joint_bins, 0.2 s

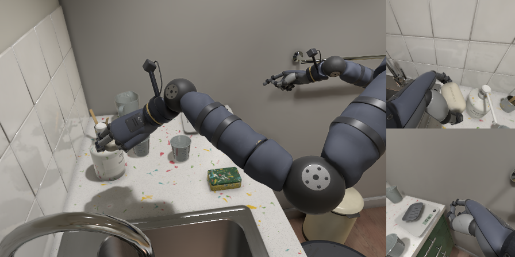R joints 13 25 -43 120 -4 -65 97, 499 -33 136, 32 63 -71, 89 -45 -1, 0, tips 33 78 95, 29 110 121, 5 40 64, -10 38 59, -22 38 55. L joints 7 59 4 93 23 -66 100, 557 613 213, 60 -7 -79, -13 -99 -1, 80, tips 15 -1 124, 23 -95 126, 7 -96 125, -10 -43 56, -22 -42 51. Torso joints 876. Camera 9 872 638, 60 -57 -57, -69 -72 -1

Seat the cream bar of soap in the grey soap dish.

128 128 128 128 128 128 128 0 128 128 128 128 128 128 128 128 128 128 128 128 128 128 128 132 128 121 140 139 131 112 172 128 128 128 128 128 128 128 128 128 128 128 128 128 128 128 128
